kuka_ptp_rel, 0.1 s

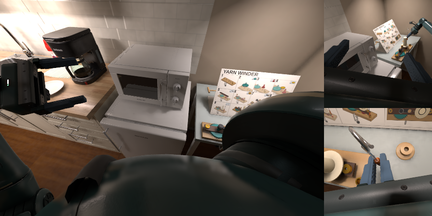R joints -26 19 90 90 62 -86 123, 90 -684 925, 61 -22 -76, -34 -94 0, 10. L joints 35 10 -1 113 97 -89 126, 413 51 1260, -2 -100 -7, -92 4 -38, 110. Torso joints 495. Base. Head -28 49. Camera 99 -36 1420, 59 -31 -75, -46 -89 0

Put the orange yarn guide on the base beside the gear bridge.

R: PTP_REL {A1 -0.70, A2 -0.38, A3 -0.01, A4 -0.08, A5 1.86, A6 -1.43, A7 -2.96}
R: GRIP(0.3)
L: PTP_REL {A1 0.00, A2 0.01, A3 0.02, A4 -0.05, A5 0.02, A6 -0.01, A7 -0.03}
